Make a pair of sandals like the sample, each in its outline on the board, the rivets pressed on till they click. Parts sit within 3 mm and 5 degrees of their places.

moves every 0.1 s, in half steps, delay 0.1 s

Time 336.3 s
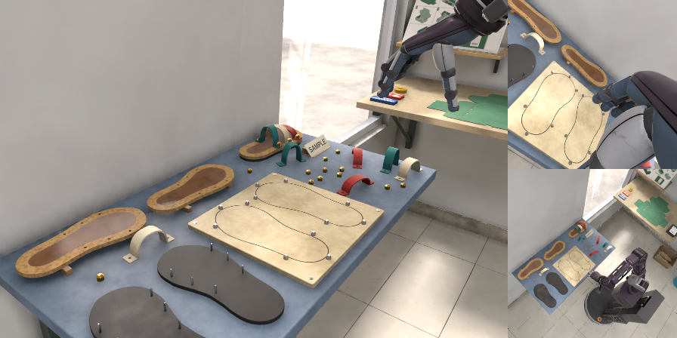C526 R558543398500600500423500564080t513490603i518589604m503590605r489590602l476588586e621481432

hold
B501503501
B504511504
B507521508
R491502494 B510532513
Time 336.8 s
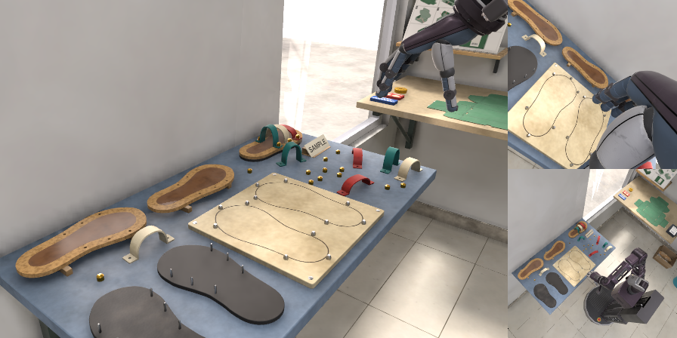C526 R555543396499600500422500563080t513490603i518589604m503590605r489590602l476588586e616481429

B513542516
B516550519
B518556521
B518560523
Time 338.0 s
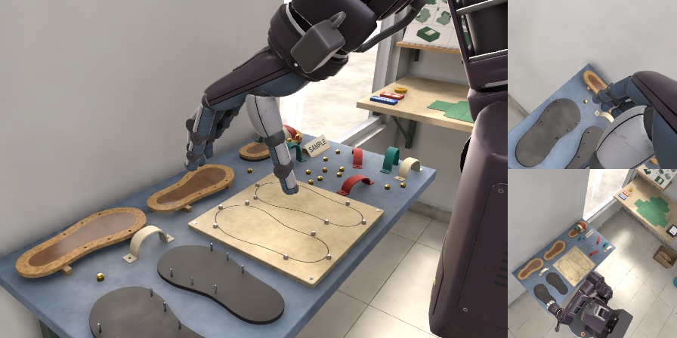C526 R494543335500600500412500547080t513490603i518589604m503590605r489590602l476588586e550481380

B506518507
B503508503
hold
hold
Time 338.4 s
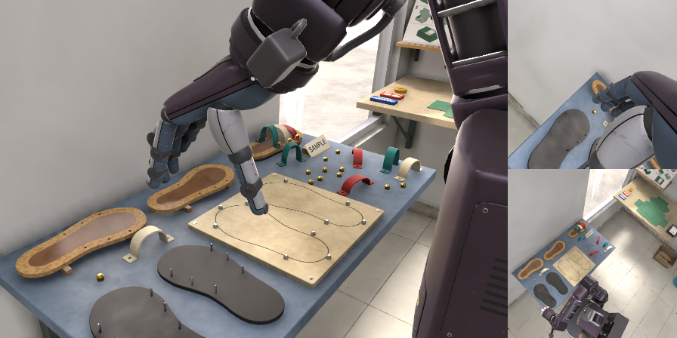C526 R491543331500600500411500546080t513490603i518589604m503590605r489590602l476588586e546481377

hold
hold
hold
hold
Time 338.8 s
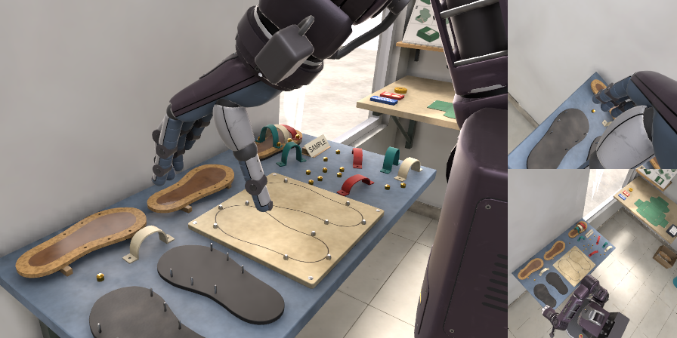C526 R491543331500600500411500546080t513490603i518589604m503590605r489590602l476588586e546481377

hold
hold
R501502497497500499500
R504506492492502495500
R509510484481506490500e495504508
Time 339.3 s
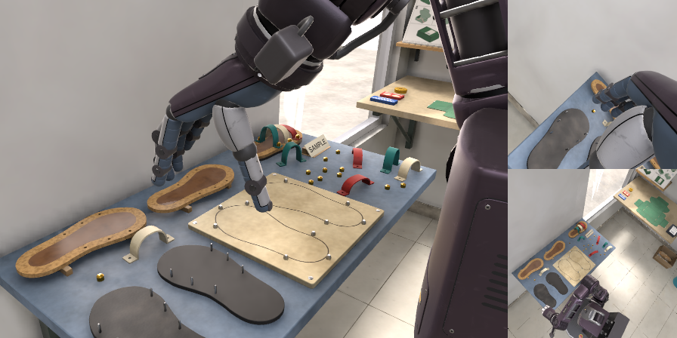C526 R491543330501600498411501546080t513490603i518589604m503590605r489590602l476588586e545481377

R512514476471508485500e494504513
R518516468460512479500e490506519
R523514457450518474500e486510526
R525506448439524467500e482514532
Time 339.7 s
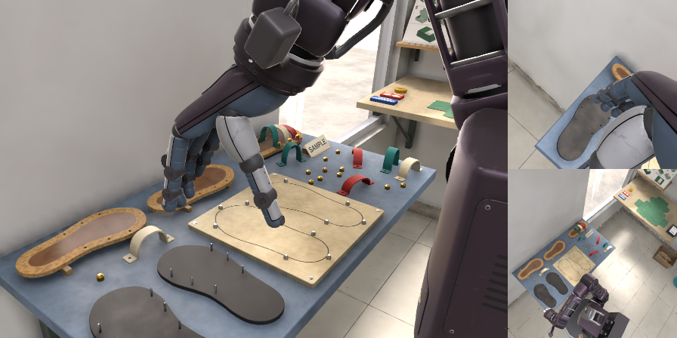C526 R495546324512596475417523550080t513490603i518589604m503590605r489590602l476588586e543482381

R525496440430530462500e480518537
R518480434425536458500e477520541
R509462433418544452500e476524543
R496442437411552445500e476528550
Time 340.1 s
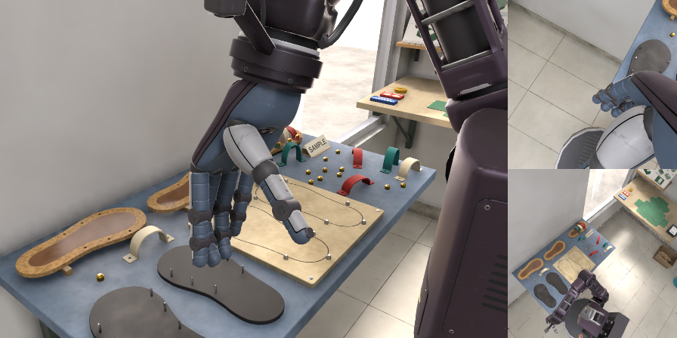C526 R500543310523566429440568543080t513490603i518589604m503590605r489590602l476588586e539486388

R475426450409562438500e476532551
R452414469407568432500e475538554
R427412493407574428500e476542556
R403416521408580419500e476546556
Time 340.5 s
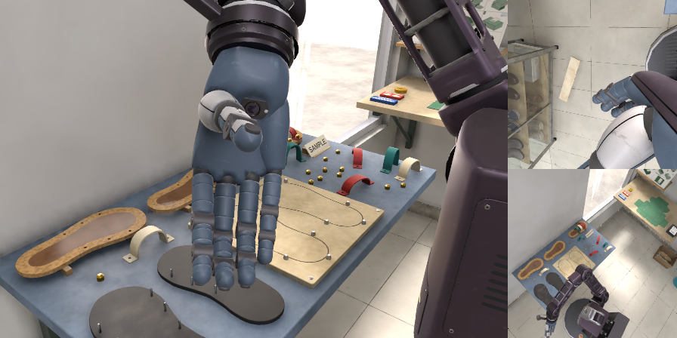C526 R492526300498501400492600501080t513490603i518589604m503590605r489590602l476588586e534493399

R383434552412582413500e478548555
R370462580417584407500e482550554
R370498604421586403500e483554553
R378534620426584397500
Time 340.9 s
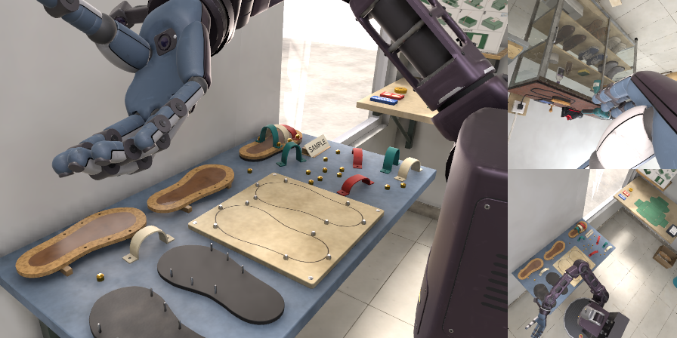C526 R466513314432469433530571436080t513490603i518589604m503590605r489590602l476588586e530503410

R397568626432580397500
R420598628437578393500e493554543
R448620619444572395500e496554542
R479632604449564397500e497552537
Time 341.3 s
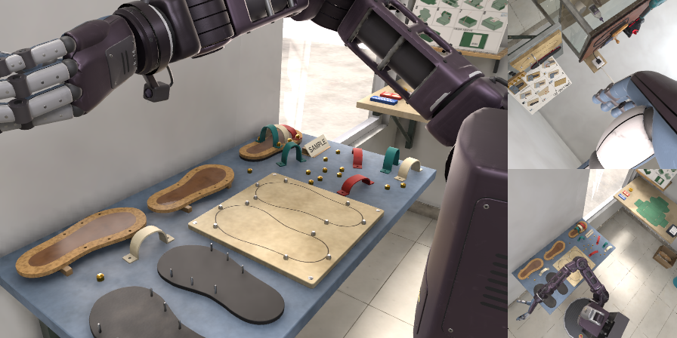C526 R445530342402518489513511401080t513490603i518589604m503590605r489590602l476588586e529514419

R505632588455558402500e500550534
R528624569459552406500e502544529
R543614552465544413500e503540525
R550600537471538421500
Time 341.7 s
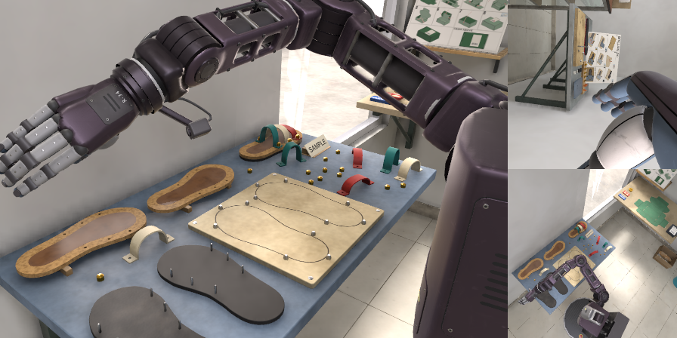C526 R448559360437577508469484406080t513490603i518589604m503590605r489590602l476588586e529524425

R551588528476530430500
R548572521481524439500
R540558515485520448500
R531544510490514461500
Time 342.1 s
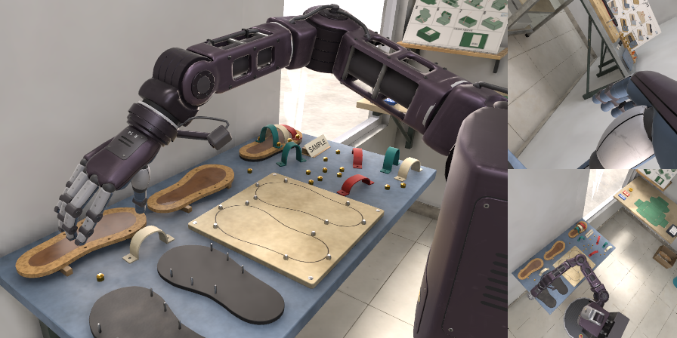C526 R458576366477597503446490416080t513490603i518589604m503590605r489590602l476588586e529530428

R521530505495510474500
R511514502497504486500
R506504498
R501500497
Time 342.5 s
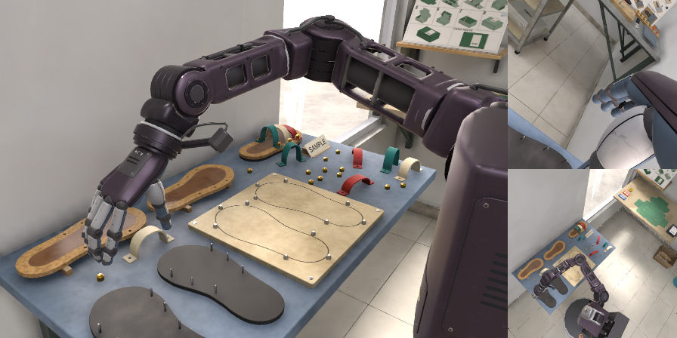C526 R464583368498600498438497421080t513490603i518589604m503590605r489590602l476588586e529533429

hold
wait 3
R500498496
R502498493
hold
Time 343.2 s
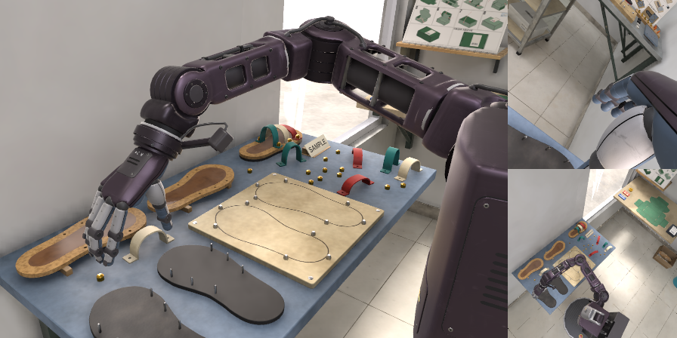C526 R464583368498600498438497421080t513490603i518589604m503590605r489590602l476588586e529533429

hold
hold
E496500
E478503
E447506
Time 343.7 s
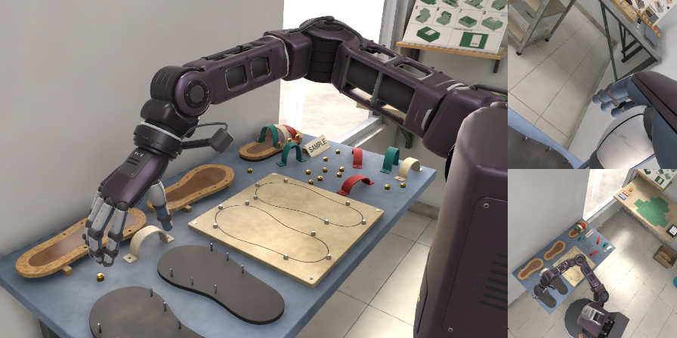C526 R464583367498600498438497421080t513490603i518589604m503590605r489590602l476588586e529533429

E413510
E387513
E375515
E380514
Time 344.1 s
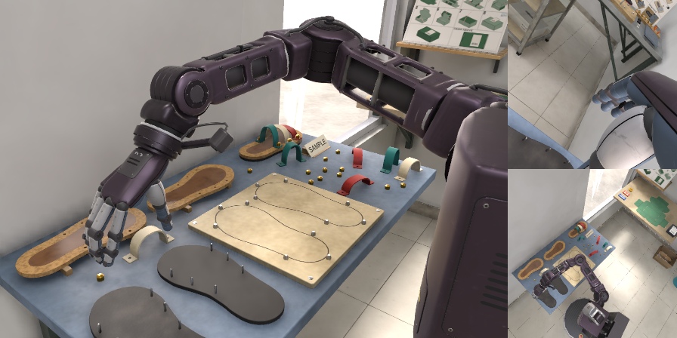C526 R464583368498600498438497421080t513490603i518589604m503590605r489590602l476588586e529533429

E402511
E437507
hold
hold
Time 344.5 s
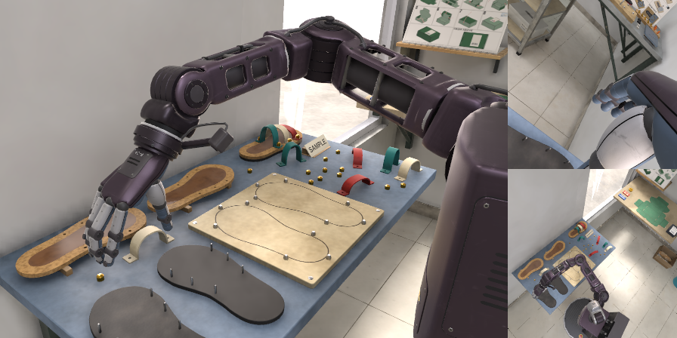C526 R464583368498600498438497421080t513490603i518589604m503590605r489590602l476588586e529533429

hold
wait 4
Rt500498500i500503499m500501500
Rt500492496i500509495m500506497r500503499l500501499
Rt498486492i500515491m500512493r500509495l499506496
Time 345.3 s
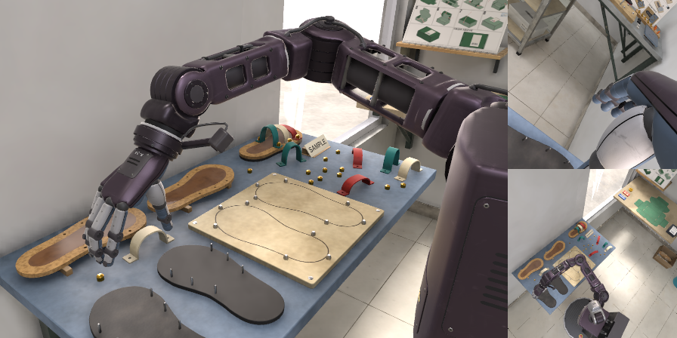C526 R464583368498600498438497421080t513489603i518590604m503590605r489590602l476588586e529533429

Rt500483488i500515489m500517488r500516489l499509493
Rt499487490i500514489m500512491r500517488l498515487
Rm500509492
Rt499497497r500506495
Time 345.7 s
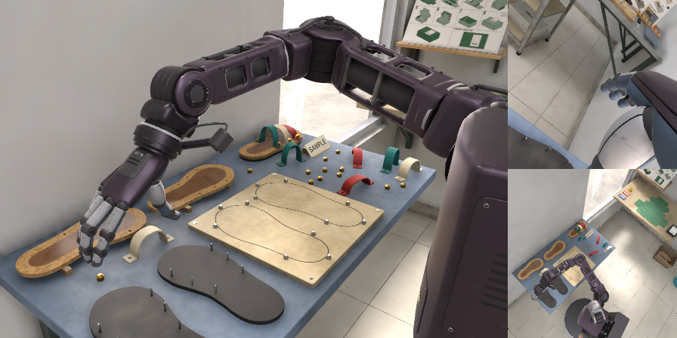C526 R464583368498600498438497421080t512471591i518607593m503607594r489607591l475599577e529533429

Rt500499499i500502498m500503498l500504495
Rt502499499l500503496
R500506500
R499518502t501501501i500495503m500496503r500496503l501496504e500502500
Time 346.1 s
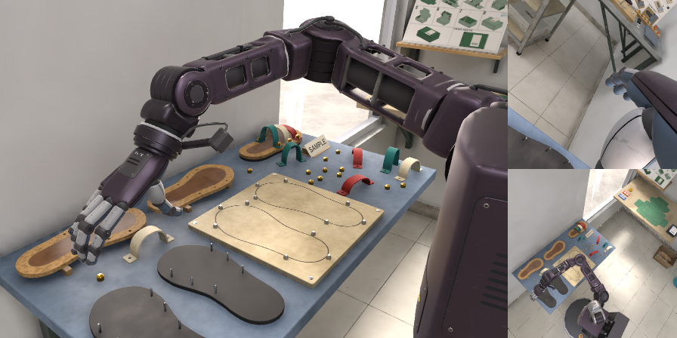C526 R464584368498600498439497421080t513469589i518610590m503611591r489611588l474605571e529534429

R501540503t500505504i500494504m500495504r500495504
R499562502i500495504m500495504r500495504
R500582500i500497503m500496503r500496503
R500592500t500502502
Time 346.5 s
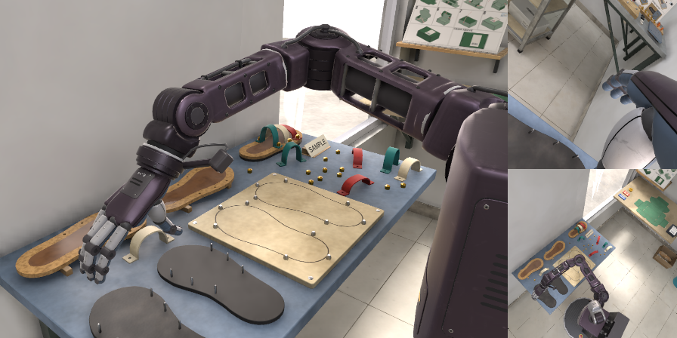C526 R464596369498600498438497421080t513473593i518604594m503605595r489605592l476598578e528539429

R501584498t500502502e490538498
R501572498t500501501i500498502m500499501
R501552498t500499499i500499500
R502538496t500501500
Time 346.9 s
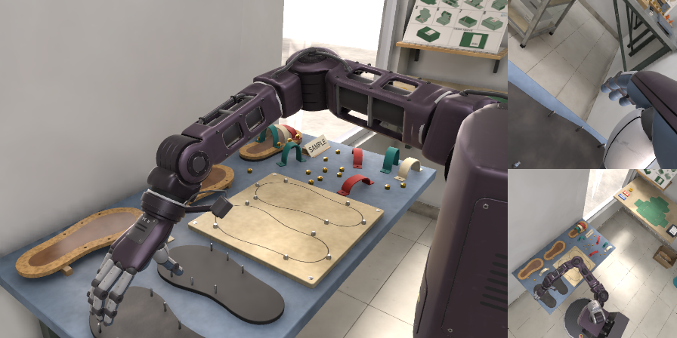C526 R463611369498600498439497421080t513475594i518602596m503603597r489604593l476598578e526547429

R502520496t500501501
Rt500501501i500501500
hold
Rm500501500
hold
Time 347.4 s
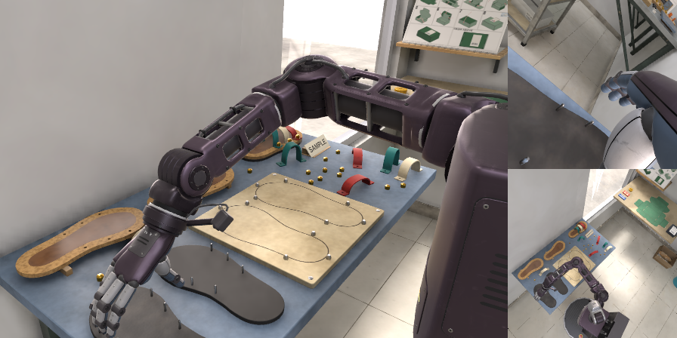C526 R464613369498600498438497421080t513476595i518603596m503604597r489604593l476598577e525548429

R501504498
R501514498
R501528498501502498500
R501538498
R499542497
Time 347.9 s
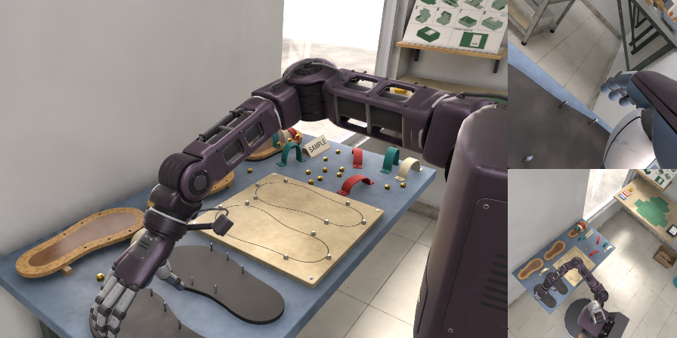C526 R464617369499600498438498422080t513475595i518603596m503604597r489604593l476598577e525551428

R501540498
R501532498
R502522496
R500512496
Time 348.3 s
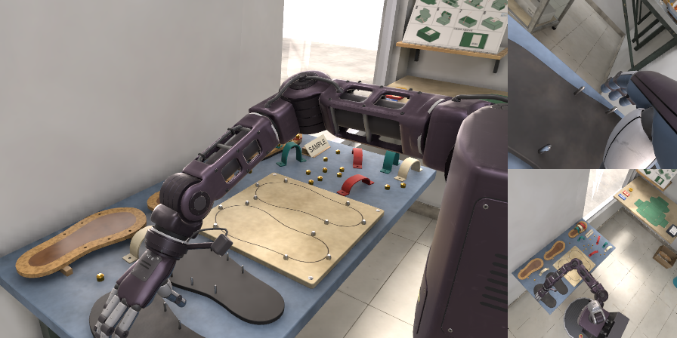C526 R464625369499600498438498422080t513475595i518603596m503604597r489604593l476598577e524556427

hold
R501502498
R501500498t500502501i500496503m500495503r500497502l500497503e500496500
Rt500505503i500494504m500494504r500496503l500495504e500496500
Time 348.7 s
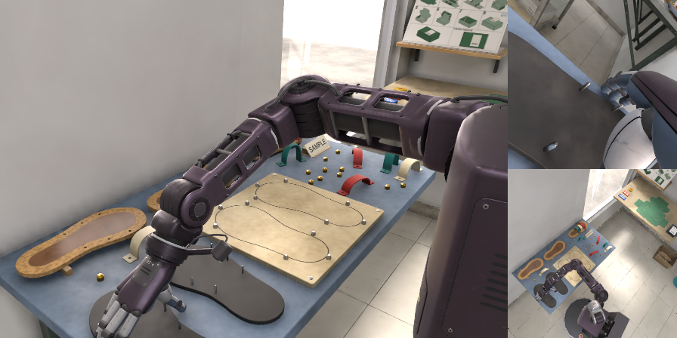C526 R464626369499600498438498422080t513476595i518603596m503604597r489604593l476598577e524556427

Ri500494504m500494504r500496503l500495504
Ri500494503m500494503r500496503l500496503
Ri500494503m500493503r500496503l500495504
Rt500502501i500495503m500493503r500495503
